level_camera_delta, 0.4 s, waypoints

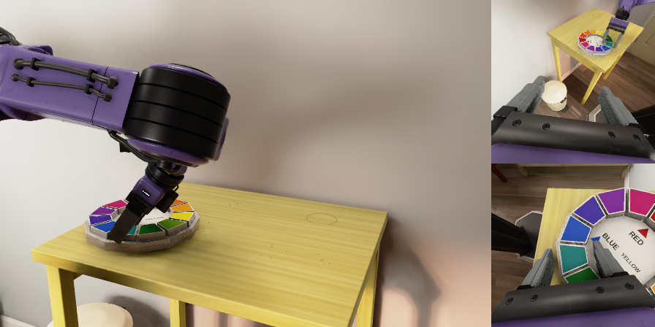R -228 341 780, -59 81 8, 14 0 99, 67. L -690 132 872, 80 56 23, 21 10 -97, 94. Camera 382, 0 27 96, 100 0 0

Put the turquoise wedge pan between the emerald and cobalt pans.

R505422504500500500500 L500500500
